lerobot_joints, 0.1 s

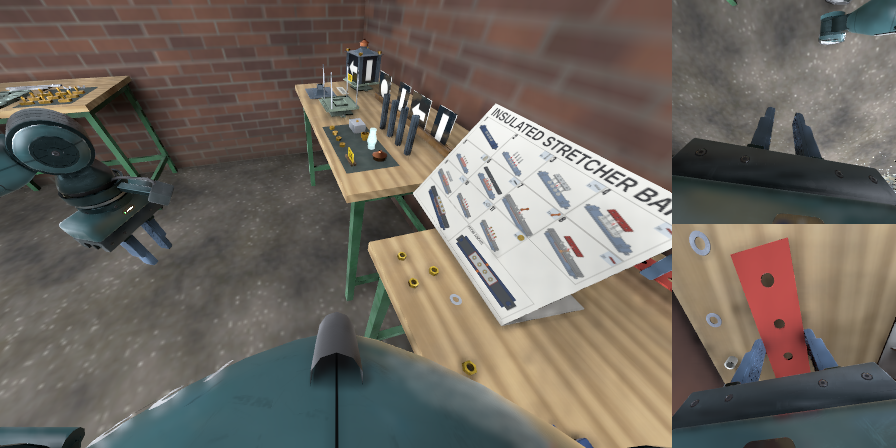R joints 70 82 -74 56 -90 85 -45, 372 -682 53, 0 0 -100, -33 94 0, 55. L joints 81 77 -74 123 92 -97 -57, 361 331 127, 1 0 -100, -98 21 -1, 26. Torso joints 376. Base. Head 0 46. Camera 110 0 456, 70 0 -72, 0 -100 0
{"right_j1.pos": 69.8, "right_j2.pos": 81.9, "right_j3.pos": -73.7, "right_j4.pos": 56.4, "right_j5.pos": -90.3, "right_j6.pos": 85.2, "right_j7.pos": -45.4, "right_grip.pos": 50, "left_j1.pos": 81.3, "left_j2.pos": 77.5, "left_j3.pos": -73.7, "left_j4.pos": 122.9, "left_j5.pos": 92.2, "left_j6.pos": -97.4, "left_j7.pos": -56.7, "left_grip.pos": 24, "t1.pos": 376.5, "forward.pos": 0.0, "left.pos": 0.0, "turn_left.pos": 0.0, "pan.pos": 0.1, "tilt.pos": 45.9}

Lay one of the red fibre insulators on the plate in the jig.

{"right_j1.pos": 74.6, "right_j2.pos": 82.1, "right_j3.pos": -70.8, "right_j4.pos": 56.7, "right_j5.pos": -93.9, "right_j6.pos": 92.1, "right_j7.pos": -45.3, "right_grip.pos": 41, "left_j1.pos": 80.7, "left_j2.pos": 81.2, "left_j3.pos": -73.1, "left_j4.pos": 127.8, "left_j5.pos": 93.5, "left_j6.pos": -97.1, "left_j7.pos": -55.4, "left_grip.pos": 24, "t1.pos": 376.5, "forward.pos": -0.1, "left.pos": 0.0, "turn_left.pos": 0.0, "pan.pos": 0.2, "tilt.pos": 45.9}
